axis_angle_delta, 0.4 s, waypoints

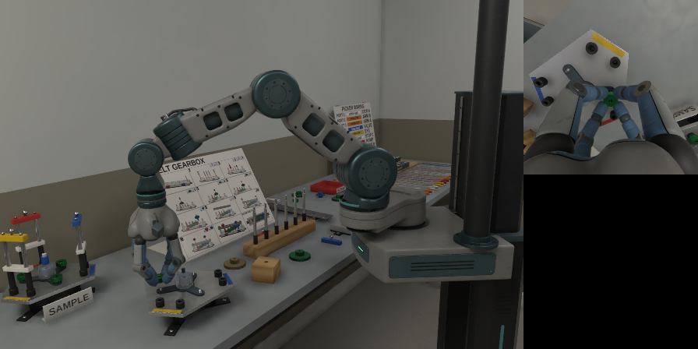R 638 191 98, 0 0 -100, 90 -43 0, 20, tips 0 -19 156, 19 0 157, 0 20 157, -20 0 157. Base. Camera 401 1010 492, 1 -98 -22, -100 0 -4

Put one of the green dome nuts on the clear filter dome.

position: 0.0 0.0 -1.0; rotation: -0.01 0.12 0.99 0.9; gripper: 0.6; thumb: 0.0 0.7 -0.4; index: -1.6 0.1 -0.8; middle: 0.0 -1.4 -0.7; ring: 1.6 0.1 -0.8
base: 0.0 0.0 -0.1
